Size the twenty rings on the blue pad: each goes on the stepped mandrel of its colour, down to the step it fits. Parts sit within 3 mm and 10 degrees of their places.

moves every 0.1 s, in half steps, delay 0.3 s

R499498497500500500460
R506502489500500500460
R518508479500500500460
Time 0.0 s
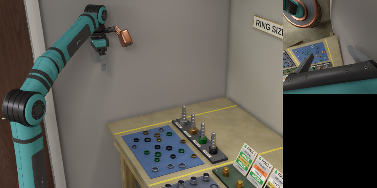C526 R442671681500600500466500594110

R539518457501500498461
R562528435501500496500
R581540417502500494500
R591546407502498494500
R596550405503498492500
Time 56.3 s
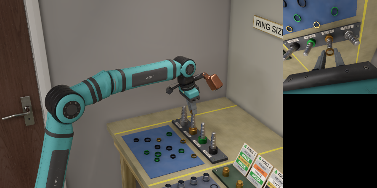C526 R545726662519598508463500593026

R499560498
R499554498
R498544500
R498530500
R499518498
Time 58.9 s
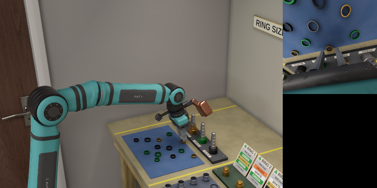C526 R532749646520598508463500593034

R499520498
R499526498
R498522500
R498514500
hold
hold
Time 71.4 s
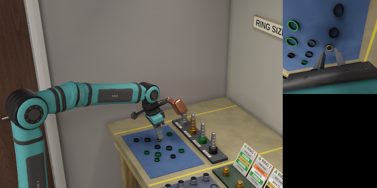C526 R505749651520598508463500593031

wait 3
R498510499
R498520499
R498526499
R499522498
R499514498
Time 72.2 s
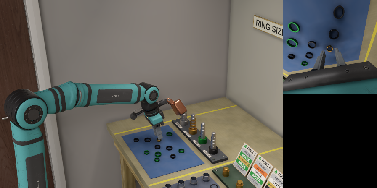C526 R505750651520598508463500593031

hold
hold
hold
hold
R499498498500500500483
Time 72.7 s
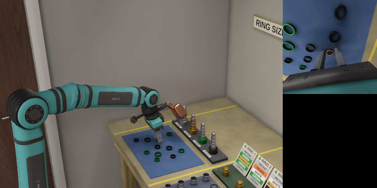C526 R505754651520598508463500593031

hold
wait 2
R500490500
R500476500
R510454503500500500490
R526428505
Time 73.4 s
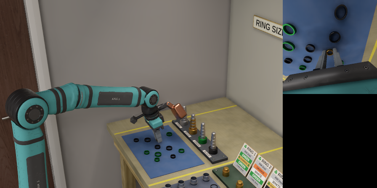C526 R505754651520598508463500593021

R549410511
R570404516
R586410520
R597418523
R605430525
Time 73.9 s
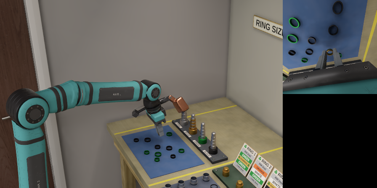C526 R510742653519598508463500593021

R610440529
R609454527
R599468524
R580480519
R557490513
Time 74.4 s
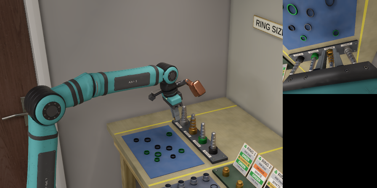C526 R530727658519598508463500593021

R533496507
R516498502
hold
hold
hold
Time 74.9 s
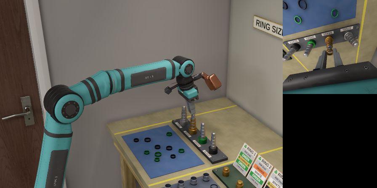C526 R544724662519598508463500593021

hold
R498506499
R498516499
R498526499
R497532497
R497528497
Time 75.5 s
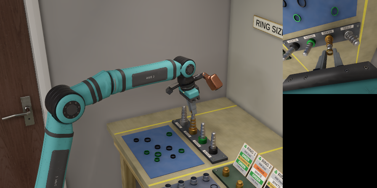C526 R545726662519598508463500593021

R499522498
R499508498
hold
hold
R499500498500500500517
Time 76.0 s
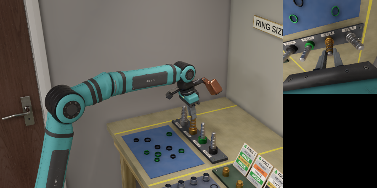C526 R545731662520598508463500593021

hold
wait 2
R491496496
R476494490
R449494474
R421498455500498500500
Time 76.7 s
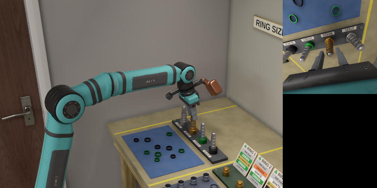C526 R545731662520598508463500593038

R403508436500494500500
R397524418500492500500
R401538407502488501500
R408546401502488501500
R411550398499486502500
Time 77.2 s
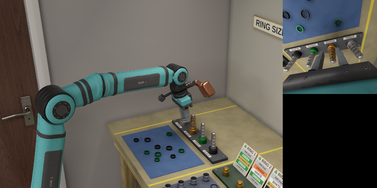C526 R532732655520598508461500592038

R413554397499486502500
R419552403499488502500
R424546410500490500500
R439536427
R455526447498496499500
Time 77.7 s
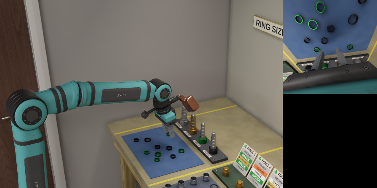C526 R514742634518598510453500588038

R472514469
R486506486
hold
hold
hold
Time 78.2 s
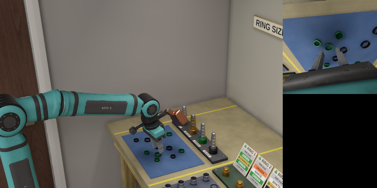C526 R503749622518598511449500586038

R498510499
R498520499
R498528499
R498522499
R498514499
hold
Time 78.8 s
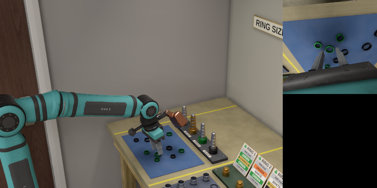C526 R503751622518598510449500586038

hold
hold
hold
R499498497502498501483
hold
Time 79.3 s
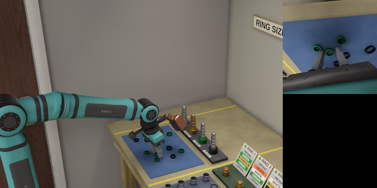C526 R503754622518598510449500586038

hold
R498498499500500500500
R500488500
R500472500
R517446505500502500490
R541420516500506500500
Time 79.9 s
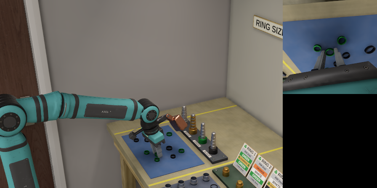C526 R503754622518598511449499586028

R573404528500508500500
R595406536500510500500
R611414541500512500500
R620426543501514498500
R626436545501514498500
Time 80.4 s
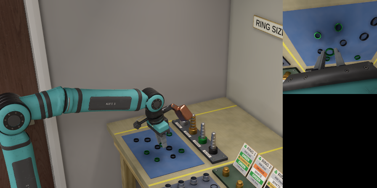C526 R513739625518598510452499588028

R629446548501512498500
R628458546500512500500
R620470544500510500500
R600482536
R572490526
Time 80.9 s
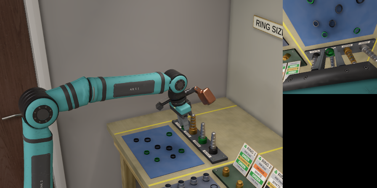C526 R538726635519598509460499592028

R543496516
hold
hold
hold
R498496499
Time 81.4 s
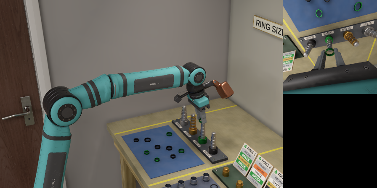C526 R553725640519598508462499593028

hold
R498498499
R498508499
R496522499
R498544499
R498560499
R499572498
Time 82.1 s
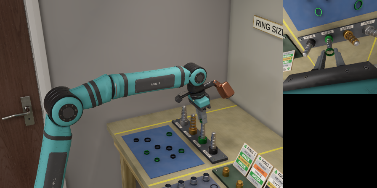C526 R553726641519598508462499593028

R499572498
R499564498
R498554499
R498538499
R496526499
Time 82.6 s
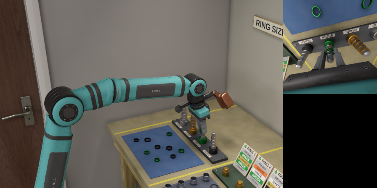C526 R553740641519598508462499593028

hold
hold
hold
R498500499500500500510
R498500499500500500508
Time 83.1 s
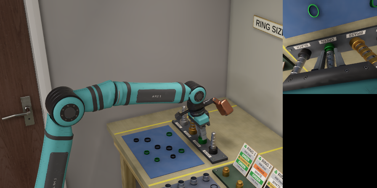C526 R553745641519598508463500593028

R497498497
R486496492
R468494489
R436492493500498500500
R410490505500496500500
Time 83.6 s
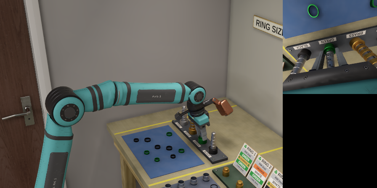C526 R553746640519598508463500593036

R394496532500490500500
R395502559500486500500
R399508584500484500500
R407512593500484500500
R416514588500486500500
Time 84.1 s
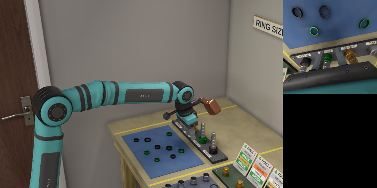C526 R536745644519598509459500591036

R428514576502488501500
R447512555502492501500
R462508536502494501500
hold
R491500507
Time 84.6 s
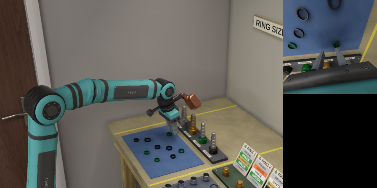C526 R520748661518598510450500587036

hold
R498498499
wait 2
R499510497
R499520497
R499526497
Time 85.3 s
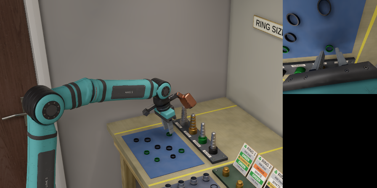C526 R517749663518598511449500586036

R499522497
R499514497
hold
hold
hold
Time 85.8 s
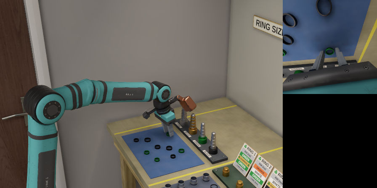C526 R517754663518598511449500586036

R498496499500500500483
hold
hold
hold
R499496497
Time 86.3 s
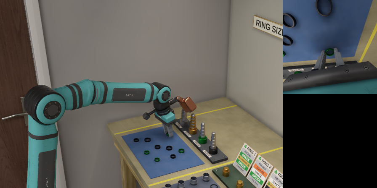C526 R517754663518598511449500586026

R499484497500500500490
R502466494
R516438487500504500500
R535416476500506500500
R555406463500510500500
R572408452500512500500
R583416445500514500500
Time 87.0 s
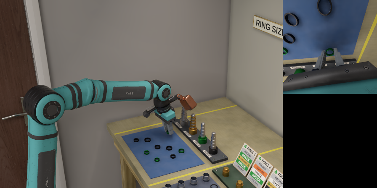C526 R519748663518598511450500586026

R591424441500514500500
R597434437500514500500
R600446435500512500500
R593462437499510497500
R581474445499508498500
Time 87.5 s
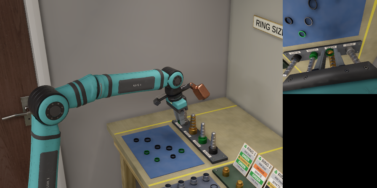C526 R534731653518598510457499590026

R560486459
R541492472
R521498485
hold
R500498498
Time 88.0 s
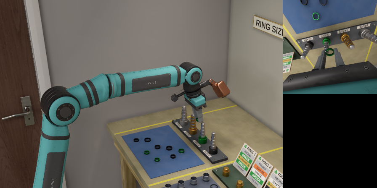C526 R552724642519598508463500593026

hold
hold
R498506500
R496518499
R496536499
R498552500
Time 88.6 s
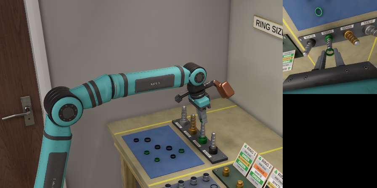C526 R554725641520598508463500593026

R498560500
R498562500
R499554498
R499544498
R499530498
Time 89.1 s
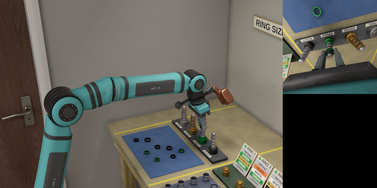C526 R553735641519598508463500593026

R498518500
R498508500
R498502500
hold
hold
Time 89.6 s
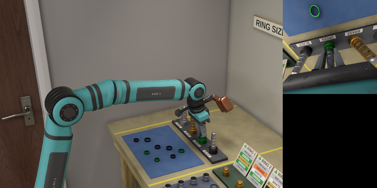C526 R553742641520598508463500593026

R498500500500500500510
R498500500500500500508
hold
R499496498
R489494493
R472494487
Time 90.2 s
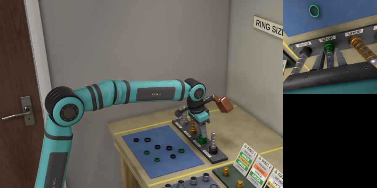C526 R553742641520598508463500593034

R445498474
R414508457
R396522445
R394532438
R410534446
R436528459
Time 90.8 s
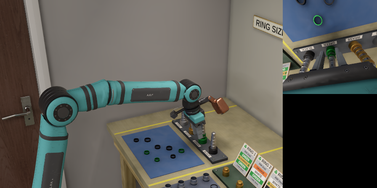C526 R544743636520598508463500593034

R461518476
R481508487
hold
R497498497
hold
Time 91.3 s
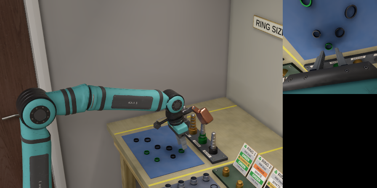C526 R529749627520598508463500593034

hold
R498510500
R498520500
R498528500
R498524500
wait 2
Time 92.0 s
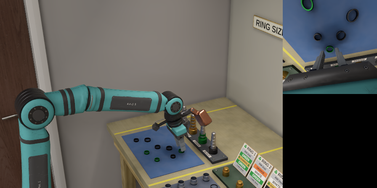C526 R529751627520598508463500593034

hold
hold
R499498498500500500483
hold
hold
hold
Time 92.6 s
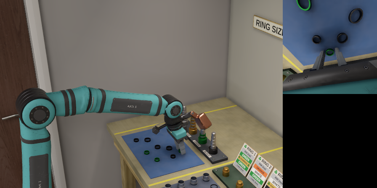C526 R529754627520598508463500593030

R500490500
R500476500
R505452503500500500490
R516422508
R533402517
R551392527
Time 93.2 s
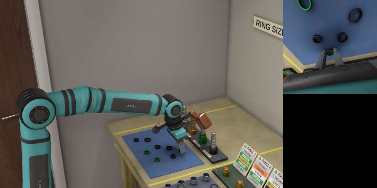C526 R529752627519598508463500593024

R565396535
R578404543
R581424546
R581446546
R569468538
